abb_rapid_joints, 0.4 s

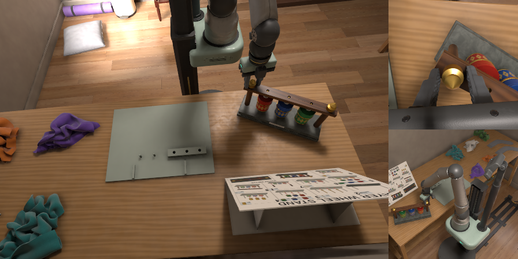R joints 85 8 9 135 -2 37 -173, 118 -328 165, 0 0 -100, 99 14 0, 36. Torso joints 513. Base. Camera -89 -856 833, -3 47 -88, 100 -6 -6
MoveAbsJ [85.4,8.3,9.3,135.1,-2.4,36.6,-172.6], vmax, fine, tool0;
g_MoveTo 35.8;
Set_torso [513.4];
Set_base [0.0,0.0,0.0];

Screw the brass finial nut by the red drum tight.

MoveAbsJ [117.2,10.8,43.2,135.1,-12.4,37.5,-172.3], vmax, fine, tool0;
Set_torso [512.5];
